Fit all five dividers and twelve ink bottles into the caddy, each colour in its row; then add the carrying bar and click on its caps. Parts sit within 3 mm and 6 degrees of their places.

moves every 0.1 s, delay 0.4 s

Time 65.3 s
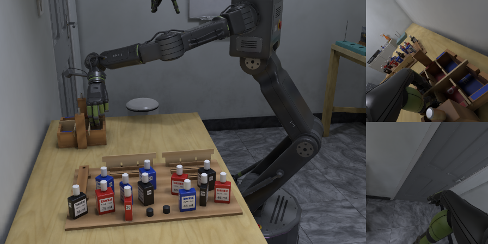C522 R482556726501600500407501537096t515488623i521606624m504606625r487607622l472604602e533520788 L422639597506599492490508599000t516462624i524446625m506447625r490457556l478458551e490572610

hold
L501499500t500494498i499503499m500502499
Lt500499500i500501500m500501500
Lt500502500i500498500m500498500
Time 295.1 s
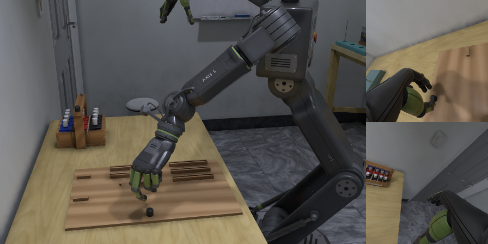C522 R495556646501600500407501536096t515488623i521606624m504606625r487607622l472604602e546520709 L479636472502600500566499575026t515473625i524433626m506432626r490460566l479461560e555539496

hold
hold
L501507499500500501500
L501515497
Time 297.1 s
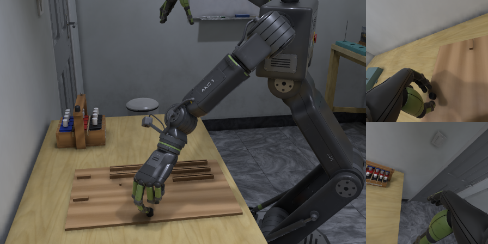C522 R495556646501600500407501536096t515488623i521606624m504606625r487607622l472604602e546520709 L480641471502600501565498576026t515474624i524433626m506433625r490460566l479461560e552542496

hold
L502504500
L502509499499500501500
L501511500
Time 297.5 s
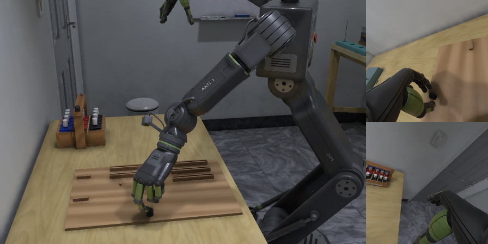C522 R495556646501600500407501536096t515488623i521606624m504606625r487607622l472604602e546520709 L480642471502600501565498576026t515474624i524433626m506433625r490460566l479461560e552542496

L500509501500500501500
L501504500
hold
L501499501
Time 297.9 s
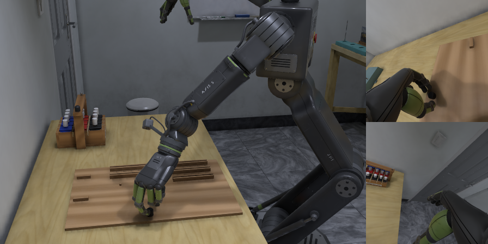C522 R495556646501600500407501536096t515488623i521606624m504606625r487607622l472604602e546520709 L480645470502600500565499576026t515474624i524433626m506433625r490460566l479461560e551543496

hold
Lt500499500i500501500m500501500
Lt501494499i500503499m500503499r500500499l500500499
Lt500495500i500505500m500505500r500500501l501500500
Lt500495500i500505500m500505500r500500501l501500500
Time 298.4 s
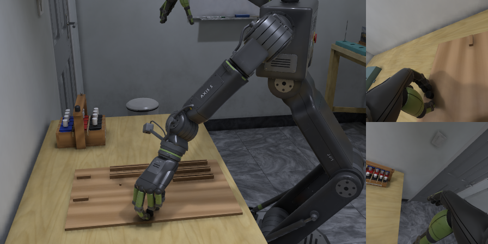C522 R495556646501600500407501536096t515488623i521606624m504606625r487607622l472604602e546520709 L480647470501600500565499576026t515474624i524433626m506433625r490460566l479461560e550544496

Lt500497500i500504500m500504500l500500501
Lt500496500i500505500m500505500
Lt500496500i500505500m500505500r500500499
Lt500501500i500505500m500502500
Lt500495499i499502499m500502499l500500499
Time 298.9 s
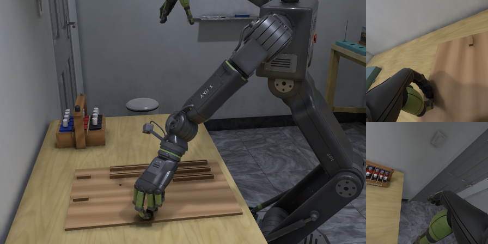C522 R495556646501600500407501536096t515488623i521606624m504606625r487607622l472604602e546520709 L480647470501600500565499576017t515469624i524437625m506437625r490460566l479461559e550544496

Lt502483494i498506497m500507496r500500498l500500498
Lt503473489i498510495m499511494r500500497l501500497
Lt503472488i498512495m499513494r500500497
L501497502i498513495m499513494r500500497l501499497
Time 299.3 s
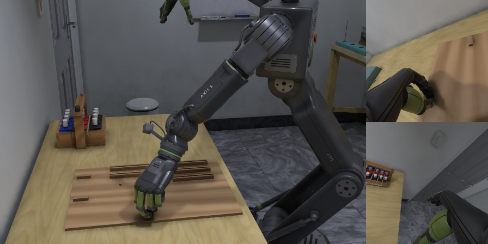C522 R495556646501600500407501536096t515488623i521606624m504606625r487607622l472604602e546520709 L480647470501600500565499576012t515468625i524442626m506441626r490460566l479461560e550544496

L499487507t503476490r500500497
L495477514500501500500i497514495r500500497l501500498
L488477528t504476490m499514493r500500497l500500498
L481482540500502500500
